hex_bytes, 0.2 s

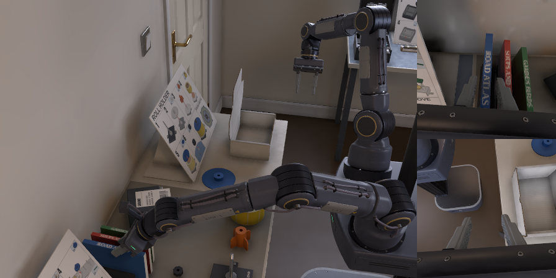R 373 923 1641, -11 85 -52, -98 0 21, 50. L -246 1007 921, -65 73 19, 28 0 96, 32. Base. Camera 1141, 0 57 82, 100 0 0

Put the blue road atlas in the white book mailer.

8008008008008008008C780380292E800800800B62800800800
